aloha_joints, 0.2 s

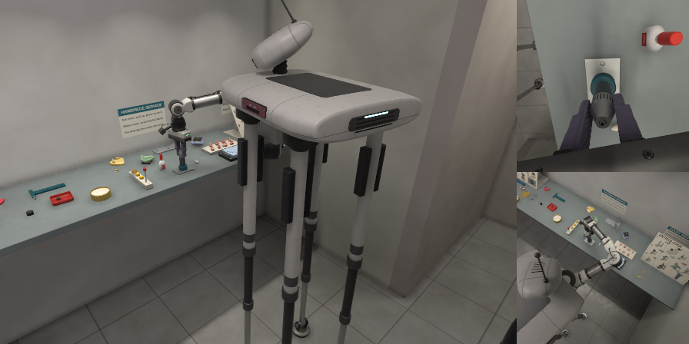R joints 27 110 -91 109 109 -83 148, 647 225 942, -1 0 -100, 93 37 -1, 27. Torso joints 595. Base. Camera -812 691 1595, 76 -47 -45, -52 -85 1
[0.476, 1.918, -1.582, 1.904, 1.904, -1.450, 2.592, 0.24, 0.595, 0.000, 0.000, 0.000]

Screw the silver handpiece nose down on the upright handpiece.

[0.473, 1.921, -1.588, 1.898, 1.913, -1.449, 2.659, 0.00, 0.595, 0.000, 0.000, 0.000]
